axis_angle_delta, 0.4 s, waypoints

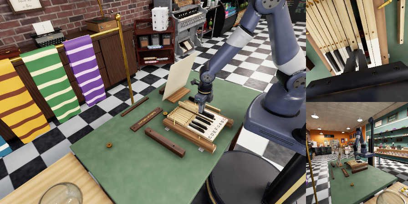R 372 194 106, 0 0 -100, -1 -100 0, 10. Base. Camera 85 858 712, 56 -56 -61, -74 -67 -6

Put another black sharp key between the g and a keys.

position: 0.1 0.0 -1.0; gripper: 0.0
base: 0.0 0.0 0.0
